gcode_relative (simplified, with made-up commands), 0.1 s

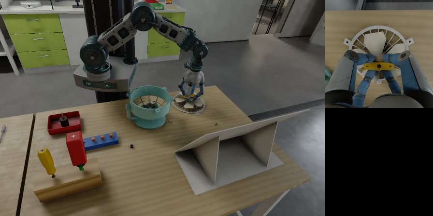R 150 529 51, 0 0 -100, 35 94 0, 37, tips 0 -28 158, 27 0 158, 0 28 158, -26 0 158. Base. Camera 1036 395 654, -78 -1 -62, -7 99 8

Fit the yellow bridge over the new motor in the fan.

G91 G1 X0.0 Y0.0 Z0.0 A0.0 B0.0 C0.0 S17.9
M100 (thumb) 0.0 3.2 -1.1
M100 (index) -4.7 0.0 -2.0
M100 (middle) 0.0 -4.7 -2.1
M100 (ring) 4.2 0.0 -1.8
